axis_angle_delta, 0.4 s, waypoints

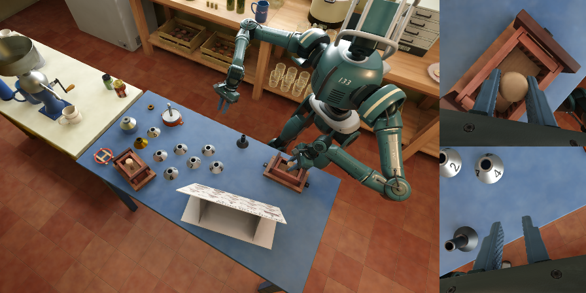R 513 -250 174, 40 10 -91, 26 -97 0, 25. L 372 156 103, 35 -20 -91, -49 -87 0, 31. Base. Camera 940 472 1152, -27 -46 -85, -87 50 0

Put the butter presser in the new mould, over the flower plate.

left position: 0.0 0.0 -0.9; gripper: 2.5
base: 0.0 0.0 0.0
